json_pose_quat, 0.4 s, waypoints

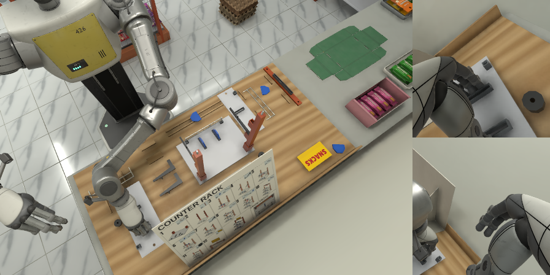R 659 -283 1058, 42 21 -89, 80 39 47, 57, tips 13 14 134, 26 87 136, 6 88 136, -11 44 72. L 737 -151 815, -2 0 -100, -100 1 2, 81, tips 11 -1 134, 25 -99 135, 6 -99 135, -11 -99 131. Base. Camera 920 67 1701, -33 19 -92, 54 84 -2
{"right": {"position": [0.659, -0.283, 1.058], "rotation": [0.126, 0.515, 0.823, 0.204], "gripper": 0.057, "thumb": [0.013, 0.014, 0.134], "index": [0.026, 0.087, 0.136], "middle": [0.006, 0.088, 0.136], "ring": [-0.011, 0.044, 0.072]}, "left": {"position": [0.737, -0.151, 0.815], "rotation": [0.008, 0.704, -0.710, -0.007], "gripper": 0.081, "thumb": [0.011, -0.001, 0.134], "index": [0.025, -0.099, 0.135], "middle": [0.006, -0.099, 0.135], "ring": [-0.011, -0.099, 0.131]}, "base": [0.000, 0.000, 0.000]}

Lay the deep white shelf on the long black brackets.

{"right": {"position": [0.659, -0.284, 1.058], "thumb": [0.012, 0.015, 0.134], "index": [0.026, 0.088, 0.136], "middle": [0.007, 0.088, 0.136], "ring": [-0.011, 0.043, 0.071]}, "left": {"gripper": 0.063, "thumb": [0.013, -0.041, 0.130], "index": [0.024, -0.078, 0.136], "middle": [0.006, -0.087, 0.134], "ring": [-0.011, -0.092, 0.131]}}
